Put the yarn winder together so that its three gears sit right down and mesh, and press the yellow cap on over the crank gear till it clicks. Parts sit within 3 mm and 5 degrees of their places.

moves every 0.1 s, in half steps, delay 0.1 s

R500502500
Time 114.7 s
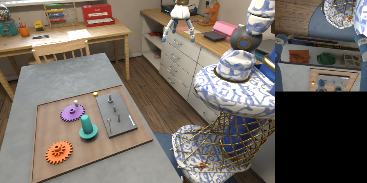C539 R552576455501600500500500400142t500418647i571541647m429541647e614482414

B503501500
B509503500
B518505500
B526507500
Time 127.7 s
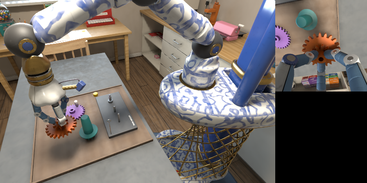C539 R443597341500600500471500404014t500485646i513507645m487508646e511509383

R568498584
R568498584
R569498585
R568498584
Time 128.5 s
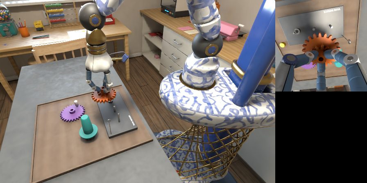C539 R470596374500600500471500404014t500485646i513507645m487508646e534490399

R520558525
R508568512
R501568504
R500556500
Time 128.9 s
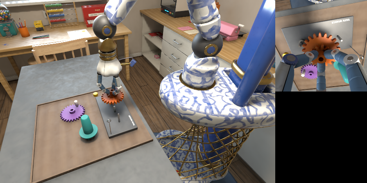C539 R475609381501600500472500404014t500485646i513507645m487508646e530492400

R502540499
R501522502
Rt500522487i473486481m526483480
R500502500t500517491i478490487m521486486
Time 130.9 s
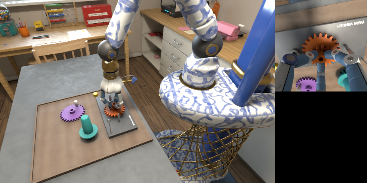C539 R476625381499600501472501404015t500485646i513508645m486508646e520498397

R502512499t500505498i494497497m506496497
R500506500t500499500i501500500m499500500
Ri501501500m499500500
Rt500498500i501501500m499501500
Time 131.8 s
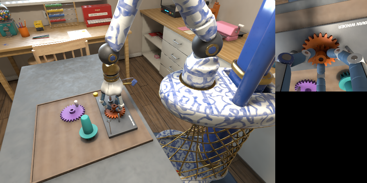C539 R476627381499600501472501404031t500476647i520512646m479512647e519499397

hold
R499486498t500499500
R496470495t500497500i503501501m498502500
R490462485497500505500t500491500i507504501m493504500
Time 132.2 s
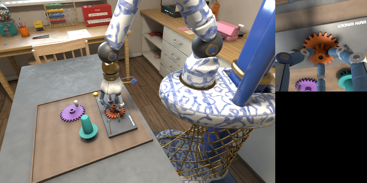C539 R475625381499600501472501404035t500474647i522513646m478513647e520498397

R479460470495498512500t500489500i510505500m491506500
R466462455493496519500t500492500
R454464439491496524500
R448464429488494526500m498501500
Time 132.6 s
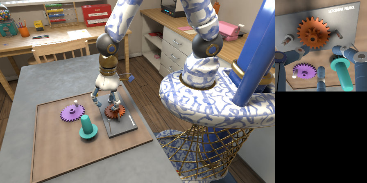C539 R468615371486599496474493404056t500463647i532518646m469518647e527494396

R447462427487494527500
R449464433487496527500
R454470439489496523500
R466478455492496518500
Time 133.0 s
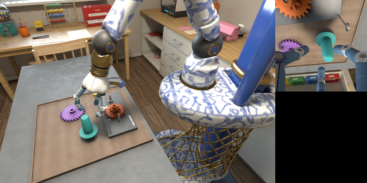C539 R456606355468594487481480404058t500463647i532518646m468519647e529493392

R479488473495498512500
R490494485
hold
hold
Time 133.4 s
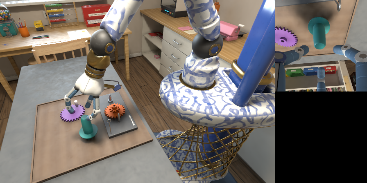C539 R453604351463591485483477404058t500463647i532518646m468519647e529493390

hold
hold
R500514503t500503500i498499500m502498500
R498528504t500505500i496498500m504497500
R498542501
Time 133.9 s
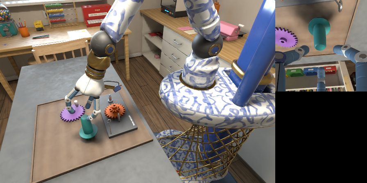C539 R453607352463591485483477404053t500466647i531517646m470517647e528494389

R500552500t500502499m503498499
R500556500t500507498i491495498m509495497
R500556500t500500501i499500500m501500500
R501546502t500499501m499501501
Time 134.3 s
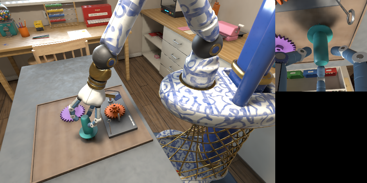C539 R452618352463592485483477404040t500471646i525514645m476514645e521499385

R501532502t500500501i500500501m499501501
R501518502t500505500i497498501m503498501
R500510500
Rt500505500i496498500m504498500
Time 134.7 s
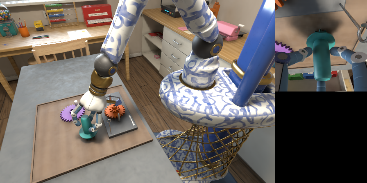C539 R453623352463591485483477404040t500472647i525514647m476514647e520501383

Rt500505500i495497500m505497500
Rt500501500i498499500m505497500
Rt500505498i494496497m506496497
Rt500515493i481489490m518489490
Rt500525487i471483481m529484481
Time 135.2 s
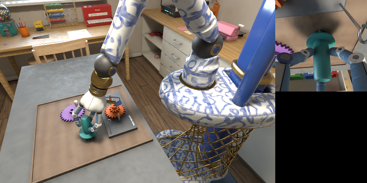C539 R453623352463591485483477404034t500475647i523513647m479512647e519501382

R500500500t500527486i468482479m531483479
R500486500
R500470500t500525487m529484481
R502444499
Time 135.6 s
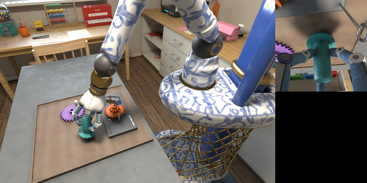C539 R452620352463591485483477404030t500477646i521512646m481511645e521499384

R504426502i469481479
R518424508
R536436517500498497500
R560460529503498495500
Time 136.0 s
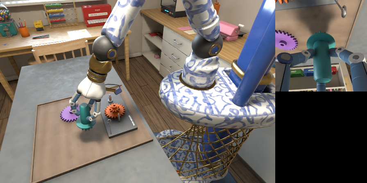C539 R455605353463591485483477404030t500477646i521512646m481511645e532491392

R580482539503498492500
R585492542503496492500
R582496542503496492500
R567500534
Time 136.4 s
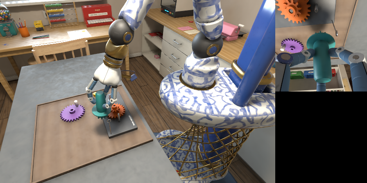C539 R470600360467593486484479404030t500477646i521512646m481511645e543486396

R548506524503498495500
R527518513
R510526505
R503520500
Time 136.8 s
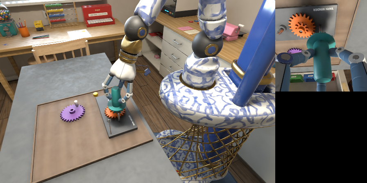C539 R482602366470595487485481403030t500477646i521512646m481511645e550484398

hold
hold
hold
hold
